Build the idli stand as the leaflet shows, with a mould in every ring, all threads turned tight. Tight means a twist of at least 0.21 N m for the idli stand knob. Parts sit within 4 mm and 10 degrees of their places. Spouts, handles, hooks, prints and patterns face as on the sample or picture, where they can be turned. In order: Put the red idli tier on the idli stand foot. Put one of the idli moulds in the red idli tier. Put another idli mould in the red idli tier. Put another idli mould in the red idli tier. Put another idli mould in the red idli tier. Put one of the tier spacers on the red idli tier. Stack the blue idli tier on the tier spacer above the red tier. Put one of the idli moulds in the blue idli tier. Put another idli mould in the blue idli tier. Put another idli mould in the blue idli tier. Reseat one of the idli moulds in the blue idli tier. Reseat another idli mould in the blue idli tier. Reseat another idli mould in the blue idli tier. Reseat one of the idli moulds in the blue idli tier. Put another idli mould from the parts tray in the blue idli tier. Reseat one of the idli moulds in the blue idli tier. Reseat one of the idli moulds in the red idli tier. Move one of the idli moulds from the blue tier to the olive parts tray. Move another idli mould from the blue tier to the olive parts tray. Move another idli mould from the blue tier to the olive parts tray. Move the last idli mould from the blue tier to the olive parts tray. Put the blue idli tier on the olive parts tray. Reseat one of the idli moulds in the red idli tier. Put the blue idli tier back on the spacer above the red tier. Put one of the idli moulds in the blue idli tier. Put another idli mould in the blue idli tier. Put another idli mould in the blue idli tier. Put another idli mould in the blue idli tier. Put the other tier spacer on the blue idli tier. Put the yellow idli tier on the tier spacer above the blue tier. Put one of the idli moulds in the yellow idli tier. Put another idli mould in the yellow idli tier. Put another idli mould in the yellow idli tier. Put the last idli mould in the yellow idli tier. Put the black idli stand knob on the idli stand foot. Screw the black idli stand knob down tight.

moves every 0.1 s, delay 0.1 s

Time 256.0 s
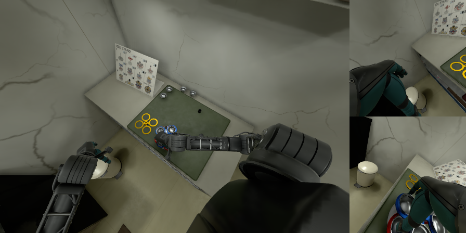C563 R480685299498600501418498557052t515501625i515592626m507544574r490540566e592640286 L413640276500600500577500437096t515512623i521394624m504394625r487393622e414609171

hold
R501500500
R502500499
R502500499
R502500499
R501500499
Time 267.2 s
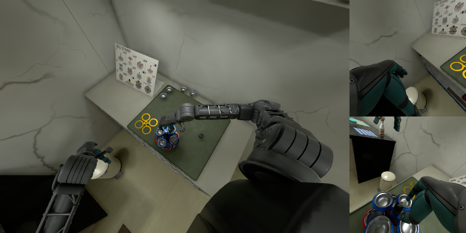C563 R487672316496598483403500524020t515522624i515572625m506543574r490540565e602616317 L413640276500600500577500437096t515512623i521394624m504394625r487393622e414609171

R485509522
R480512520
R474514520
R468515520
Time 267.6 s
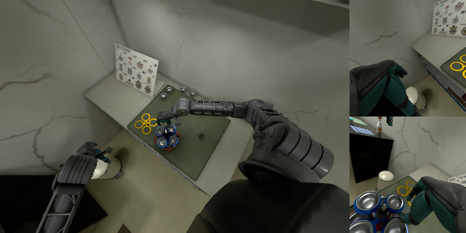C563 R481675325496598483403500524022t515521624i515573625m507543574r490540566e596619318 L413640276500600500577500437096t515512623i521394624m504394625r487393622e414609171

R462517520501499500500
R457519519
R453520518
R452521518
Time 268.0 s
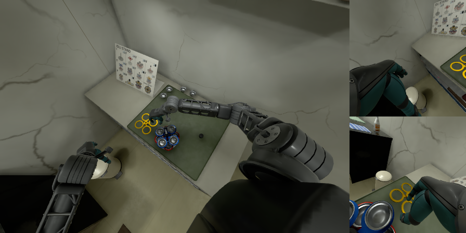C563 R467682333497598483403501523022t515521624i515573625m507543574r490540566e580626318 L413640276500600500577500437096t515512623i521394624m504394625r487393622e414609171

R455521517
R464519513
R474517509
R485513506
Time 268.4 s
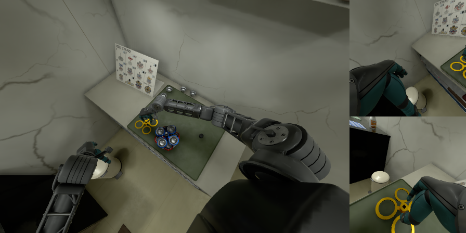C563 R449690340497598483403501523022t515521624i515573625m507543574r490540566e559629317 L413640276500600500577500437096t515512623i521394624m504394625r487393622e414609171

hold
hold
hold
hold
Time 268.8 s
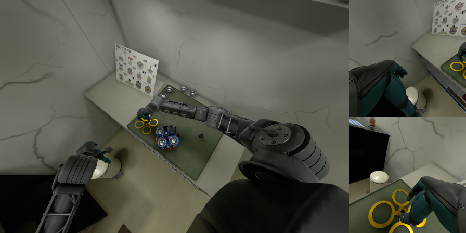C563 R445693341496599483403500523022t515521624i515573625m507543574r490540566e553629316 L413640276500600500577500437096t515512623i521394624m504394625r487393622e414609171

R500508501
R501515502
R501519501
R500516500t500505500i500496500
